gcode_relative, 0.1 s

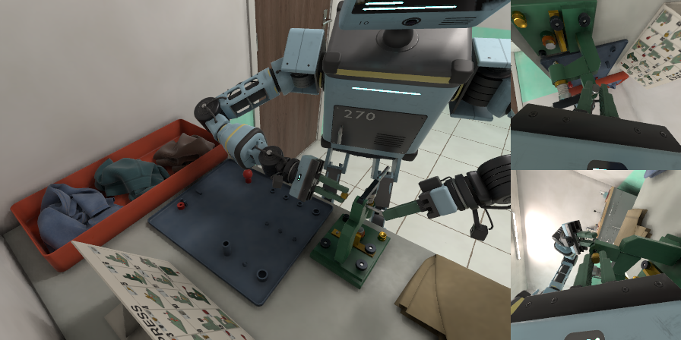R 439 -62 209, 35 94 0, 47 -17 -87, 15. L 478 48 216, 8 -78 -62, 81 -31 50, 14. Base. Camera 961 -68 701, -71 -29 -64, -34 94 -5

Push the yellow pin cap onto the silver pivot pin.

T1 G91 G1 X0.0 Y0.0 Z0.0 A0.0 B0.0 C0.0 S0.0
T2 G91 G1 X-0.8 Y-2.1 Z0.8 A0.0 B0.0 C0.0 S0.0
